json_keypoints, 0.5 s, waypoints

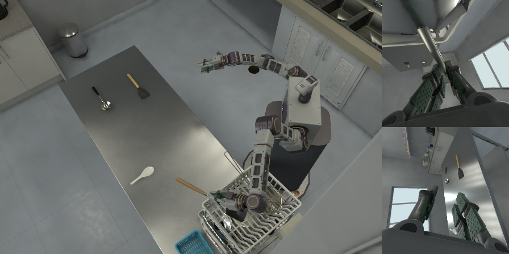R 677 -260 368, 92 12 -37, -38 11 -92, 44. L 468 691 514, 84 -18 -51, 25 97 7, 12. Camera 411 1201 2026, 13 -50 -85, -98 -17 -5
{"right": {"points": [567.0, -274.2, 412.6, 689.8, -263.4, 397.4, 665.1, -256.4, 338.5]}, "left": {"points": [367.4, 712.7, 575.2, 472.4, 706.6, 515.2, 464.4, 675.5, 513.0]}}

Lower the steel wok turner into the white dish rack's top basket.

{"right": {"points": [567.4, -274.5, 412.4, 690.2, -263.2, 397.2, 665.5, -256.2, 338.4]}, "left": {"points": [336.8, 736.0, 551.0, 443.4, 727.4, 495.6, 439.2, 707.6, 494.3]}}
